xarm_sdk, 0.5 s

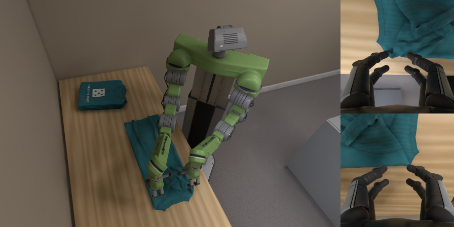R 626 -64 928, 0 0 -100, 71 71 0, 42, tips 19 -29 147, 18 29 147, -18 29 147, -18 -29 147. L 484 85 915, -1 0 -100, -71 -71 1, 38, tips 18 28 146, 18 -27 146, -18 -27 146, -18 26 146. Base. Camera 1102 121 2100, -64 -21 -74, -39 92 8
right.set_servo_cartesian([626.4, -64.5, 928.4, 180.0, 0.3, 134.9])
right.set_gripper_position(281)
right.move_thumb(18.6, -28.9, 147.1)
right.move_index(18.4, 28.8, 146.7)
right.move_middle(-18.4, 28.8, 146.7)
right.move_ring(-18.4, -28.6, 146.8)
left.set_servo_cartesian([483.8, 84.6, 914.7, 179.5, 0.2, -45.0])
left.set_gripper_position(257)
left.move_thumb(18.2, 27.6, 146.2)
left.move_index(18.4, -26.5, 146.2)
left.move_middle(-18.4, -26.5, 146.3)
left.move_ring(-18.4, 26.1, 146.2)
base.move(0.0, 0.0, 0.0)

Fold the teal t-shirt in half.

right.set_servo_cartesian([644.9, -59.0, 913.6, 179.8, 0.4, 134.9])
right.set_gripper_position(279)
right.move_thumb(18.6, -28.7, 147.1)
right.move_index(18.4, 28.6, 146.7)
right.move_middle(-18.4, 28.5, 146.7)
right.move_ring(-18.4, -28.4, 146.8)
left.set_servo_cartesian([508.0, 90.3, 880.1, 179.6, 0.0, -45.0])
left.set_gripper_position(276)
left.move_thumb(18.2, 28.4, 146.4)
left.move_index(18.4, -28.6, 146.8)
left.move_middle(-18.4, -27.6, 146.5)
left.move_ring(-18.4, 28.7, 146.5)
